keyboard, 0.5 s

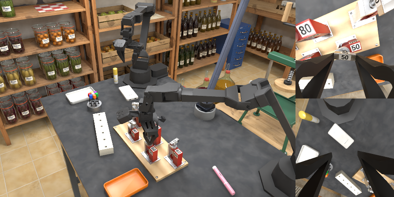R -92 524 1132, -1 100 0, 94 1 -34, 52. L 6 632 683, -2 100 0, 17 1 -98, 39. Camera 733, 0 55 84, 100 -1 0

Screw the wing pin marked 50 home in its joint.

R> x1 L> w2 e20 x10
